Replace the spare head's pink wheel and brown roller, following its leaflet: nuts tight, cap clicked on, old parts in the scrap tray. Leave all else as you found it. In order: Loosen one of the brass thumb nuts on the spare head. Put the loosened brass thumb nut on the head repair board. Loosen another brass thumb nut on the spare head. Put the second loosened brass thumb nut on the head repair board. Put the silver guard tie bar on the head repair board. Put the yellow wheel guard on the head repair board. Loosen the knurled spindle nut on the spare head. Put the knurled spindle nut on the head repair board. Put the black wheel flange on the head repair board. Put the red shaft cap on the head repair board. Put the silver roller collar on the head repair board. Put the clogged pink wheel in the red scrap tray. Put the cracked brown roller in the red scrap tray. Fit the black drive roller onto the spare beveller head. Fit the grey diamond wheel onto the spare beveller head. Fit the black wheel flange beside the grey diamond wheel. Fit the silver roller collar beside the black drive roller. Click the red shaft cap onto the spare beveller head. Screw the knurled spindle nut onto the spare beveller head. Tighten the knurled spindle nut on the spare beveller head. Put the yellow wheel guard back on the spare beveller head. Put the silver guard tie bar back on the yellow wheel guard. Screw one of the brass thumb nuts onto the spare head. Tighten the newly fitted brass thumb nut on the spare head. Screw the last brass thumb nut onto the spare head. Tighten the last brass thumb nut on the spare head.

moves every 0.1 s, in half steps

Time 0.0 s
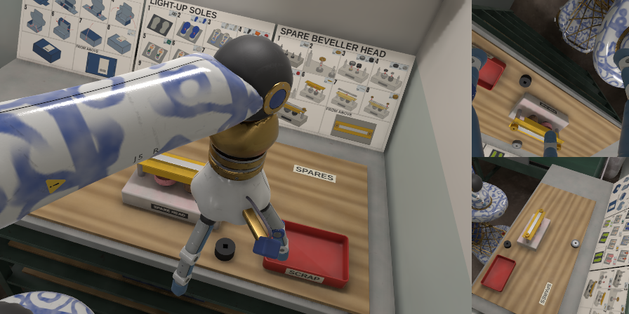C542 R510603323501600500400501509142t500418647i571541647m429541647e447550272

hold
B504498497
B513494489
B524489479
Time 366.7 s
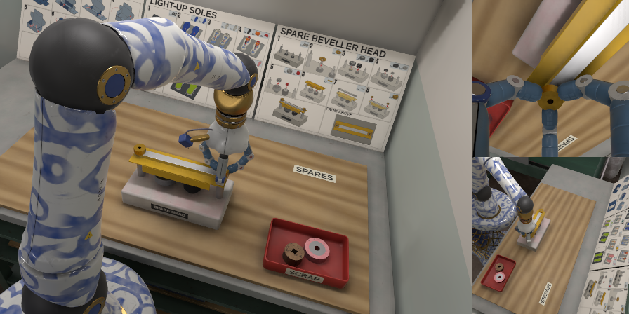C542 R511645396500600500521500598020t500482631i516508632m484508632e469550334

R500498500500622500500
R500498500500622500500
R500498500500620500500
R500498500500620500500
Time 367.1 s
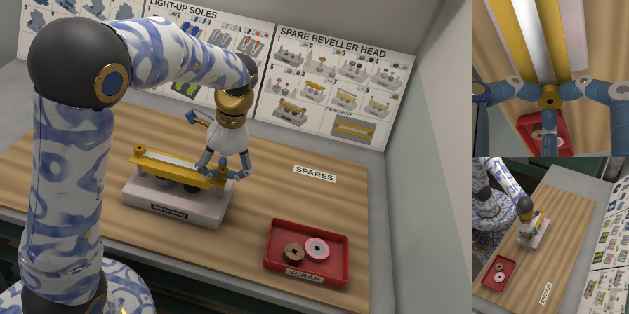C542 R511645396500600500589500546020t500481631i516508632m484508632e469551334

R500498500500620500500
R500498500500620500500
R500498500500620500500
R500498500500622500500
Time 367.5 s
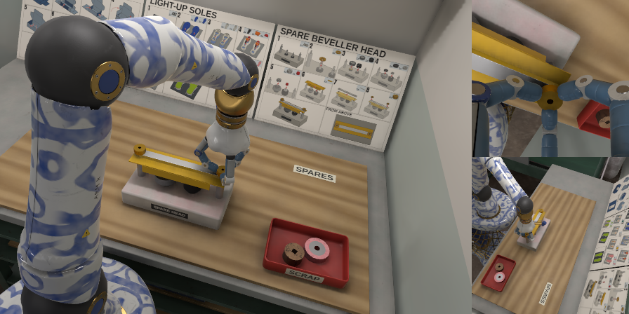C542 R511645396500600500592500461020t500481631i516508632m484508632e468551335

R500498500500622500500
R502498501500620500500
R502498501500616500500
R502498501498598499500t500503498i495498497m505498497
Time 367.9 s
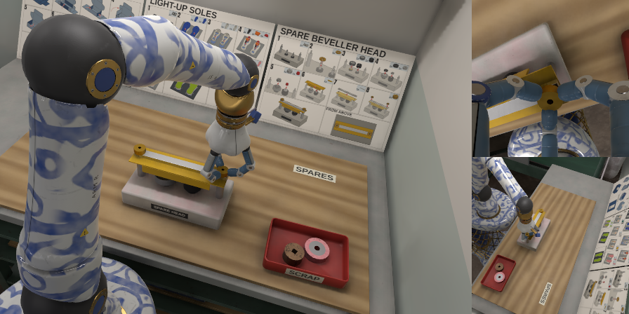C542 R511645396499600500529500404020t500482631i515508632m484508632e467551336

R500498500498570499500t500499500i500499500m501500500
Ri501500500m499500500
R501498498500492500500t500498500i501501500m499500500
R502500501500450500500t500498500i501501500m498501500
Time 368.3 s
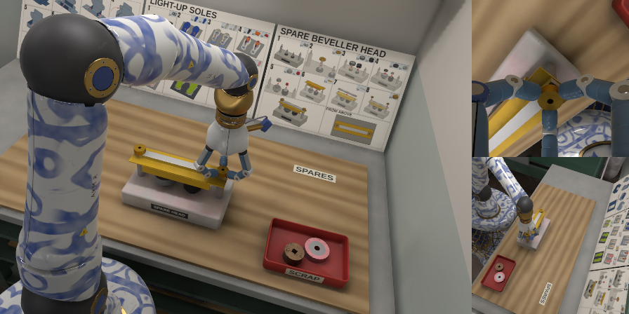C542 R511645396500600500502500400023t500480631i517509632m482509632e466551336

R500500500500414500500t500497500i502502500m498501500
R500500500500392500500t500496501i505503500m496503500
R500498500500384500500t500496501m496503500
R500500500500380500500m498502500
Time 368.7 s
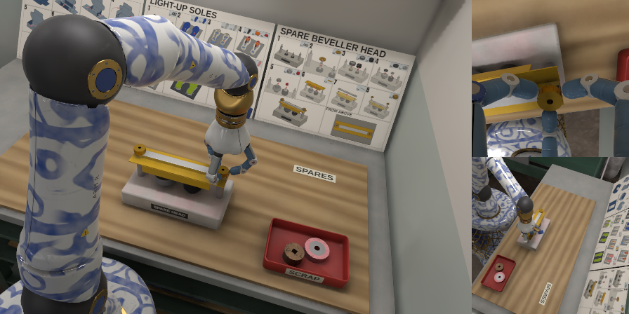C542 R511645396500600500568500426032t500476632i521512632m479511632e467551335

R500500500500380500500m499501500
R500500500500380500500
R500498500500380500500
R500500500500380500500
